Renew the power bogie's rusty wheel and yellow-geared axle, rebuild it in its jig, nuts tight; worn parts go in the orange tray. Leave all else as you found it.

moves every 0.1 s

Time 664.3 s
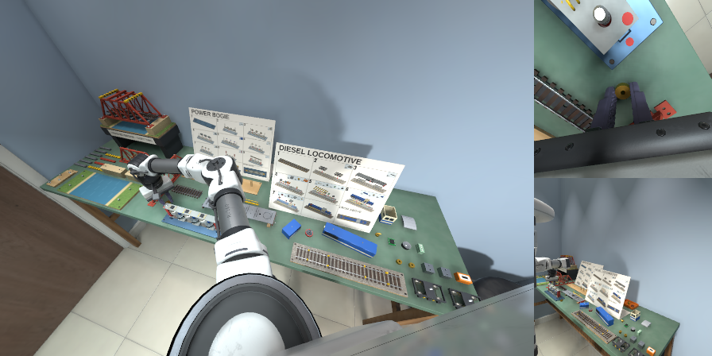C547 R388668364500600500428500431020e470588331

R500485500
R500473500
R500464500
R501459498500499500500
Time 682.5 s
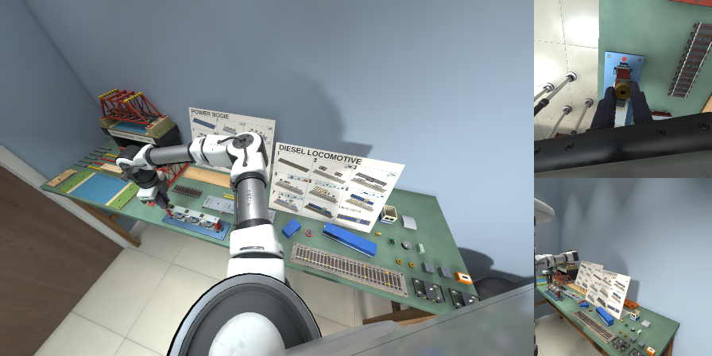C547 R399648348500600500505500600021e488573335

R498501500501562500500
R499501500501561501500
R499501500500561501500
R499501500500562500500
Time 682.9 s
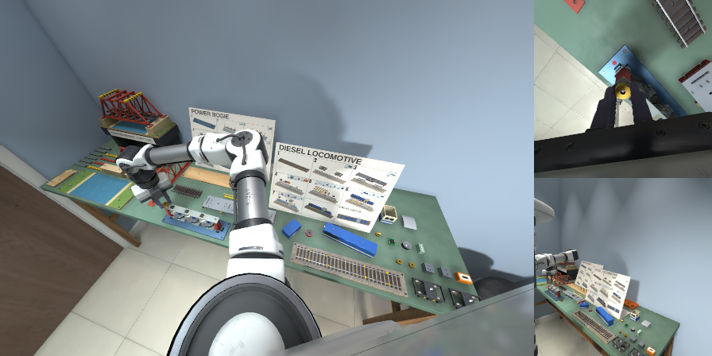C547 R399648348500600500581500559021e488571335

R499501500500562500500
R499501500500561500500
R499501500500561500500
R499501500500562500500
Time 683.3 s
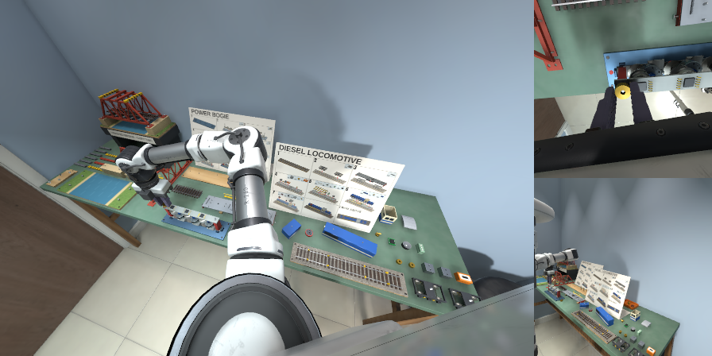C547 R399648348500600500596500473021e487568335

R499501500500562500500
R499501500500561500500e498498500
R499501500500557500510
R499501500500537500508
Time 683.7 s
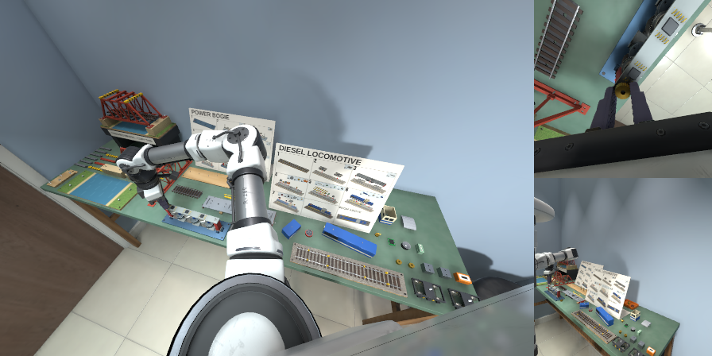C547 R399648348500600500545500411021e487567334

hold
R499501500500502500500
R500501500500496500500
R500500500500475500500
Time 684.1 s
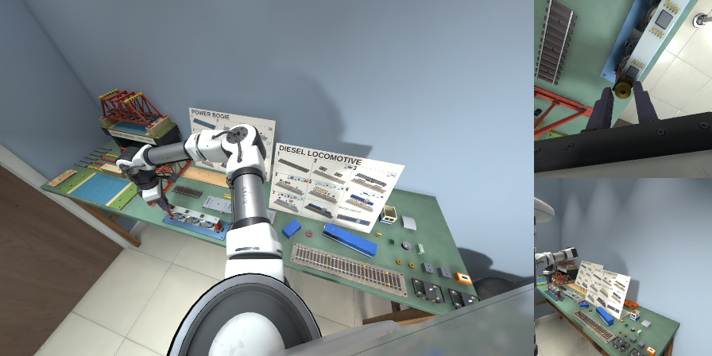C547 R399649348500600500545500411029e486567334

R500500500500452500500
R500500500500441500500
R501500500500439500500
R500500500500439500500
